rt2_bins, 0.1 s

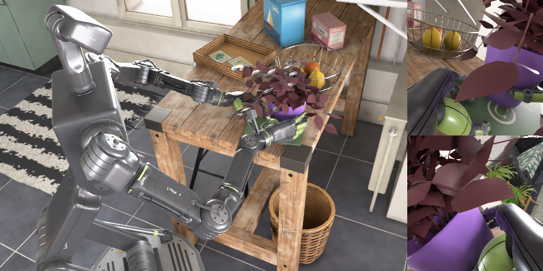R 637 -11 67, 49 84 -24, 87 -48 11, 96, tips 14 -14 121, 20 110 123, 4 109 123, -12 104 121, -28 103 103. L 565 79 24, 38 -74 -55, -92 -35 -17, 40, tips 17 -19 125, 21 -73 126, 4 -75 126, -13 -89 121, -34 -117 92. Camera 139 -994 949, 15 74 -66, 95 -28 -10

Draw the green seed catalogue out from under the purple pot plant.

0 128 128 128 128 128 128 6 128 128 128 128 128 128 128 128 128 128 128 128 128 128 128 125 125 128 128 128 126 141 127 130 128 128 128 128 128 129 128 128 129 128 128 128 128
